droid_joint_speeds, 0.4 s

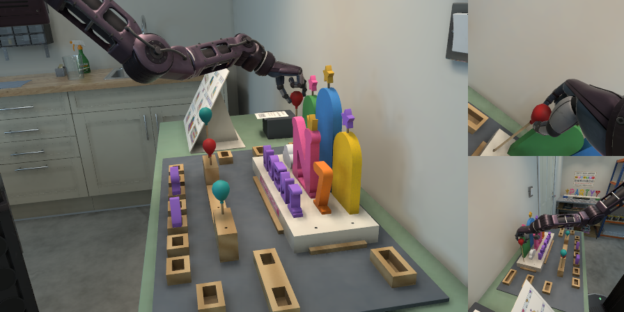R joints 35 15 -18 63 -17 -49 48, 666 -261 222, 30 -15 -94, 85 -41 34, 19, tips 12 16 104, 13 57 105, 6 37 53, -9 36 47, -18 35 43. Torso joints 928. Base. Camera -62 -1059 463, 51 79 -36, 83 -56 -6

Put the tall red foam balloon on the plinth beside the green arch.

[0.00, -0.02, 0.00, -0.07, -0.04, 0.07, 0.04, 0.95, 0.004, 0.000, 0.000, 0.000, 0.000, 0.000, 0.000, 0.000, 0.000, 0.000, 0.000, 0.000, 0.000, 0.000, 0.000, 0.000, 0.000, 0.000, 0.000]
